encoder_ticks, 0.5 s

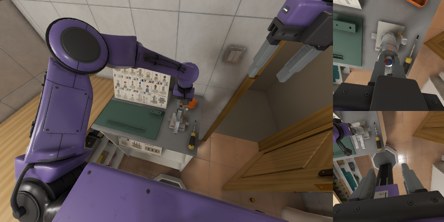R joints 151 37 70 91 85 139 2, 397 -158 502, 0 1 -100, -1 -100 -1, 55. L joints 131 4 41 89 -20 -69 68, 508 32 180, 0 0 -100, -1 -100 0, 18. Torso joints 804. Base. Head 14 54. Camera 120 18 660, 56 14 -81, 25 -97 0
3768,2469,2848,3086,3020,3629,2066,55,3540,2094,2514,3057,1826,1265,2826,18,804,0,0,2048,2210,2668

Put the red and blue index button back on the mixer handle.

3766,2468,2847,3083,3020,3628,2064,55,3524,2088,2505,3056,1814,1286,2821,10,804,0,0,2048,2208,2667
